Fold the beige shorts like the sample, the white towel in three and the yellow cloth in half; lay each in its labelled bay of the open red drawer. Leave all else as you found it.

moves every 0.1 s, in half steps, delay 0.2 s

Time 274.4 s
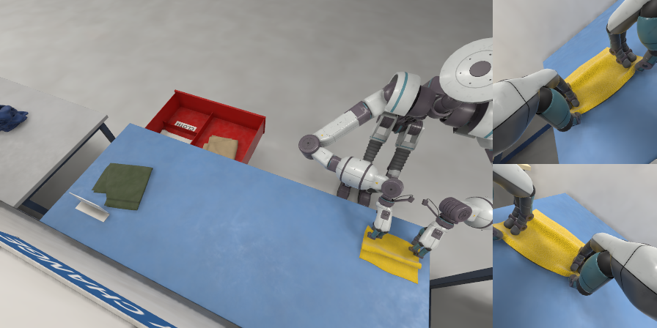C558 R656798340497600492462492408005t523550649i530573652m506578652e587768449 L698797321495600492555509583011t522455650i530426653m506421653e828771353

R500504498496500502500t501510497m500497500 L500504498496500502500t500492497i500507498m500504499
R498506496496500502500t501511497i499490497m500497500 L498504496496500502500t500492497
R498506496m500496500 L498506496496500502500t501490497i499509498m500504500
R498506496496500500500i500489497 L498506496498500502500t501488496i499510497m500504500
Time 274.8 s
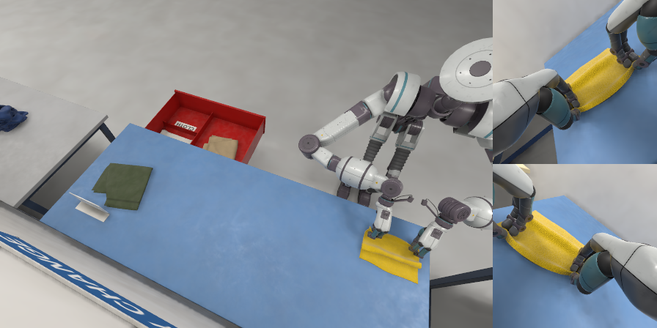C558 R656798340495599489462488408001t523551649i529573652m506573652e587769450 L697797321494599490555512583002t523449649i530428652m506426652e829771354

R498508496496500502500t501512496i500488496m500496499 L498506496498500502500t501487496i499511497
R498508496496500502500 L498508496496500504500t501486495i500512496m501504499
R498508496496500502500t501513496i500487496m500496499 L498508496496500504500t501485495i500513496m501504499
R498510496t501514495i500486495 L500508496496500502500i500514495m500504499
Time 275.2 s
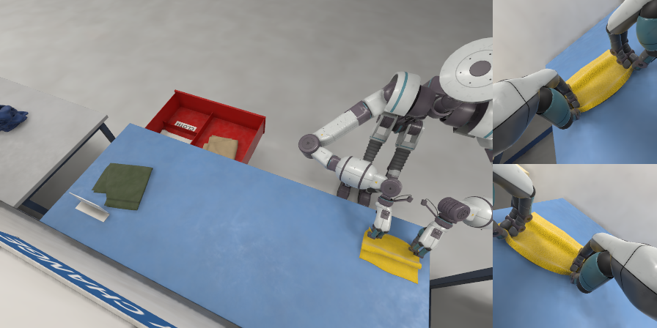C558 R655798339494599486463485408000t523552649i529573653m506571652e587769451 L697797320492599487555515582000t523449650i529428653m506429652e829772354

R498510496498500502500t501515495i500485495 L498508494t501484494
R498510496498500500500t501516494m501495498 L498508494498500500500t501483493i499515494m500504499
Ri500484494
R500508498
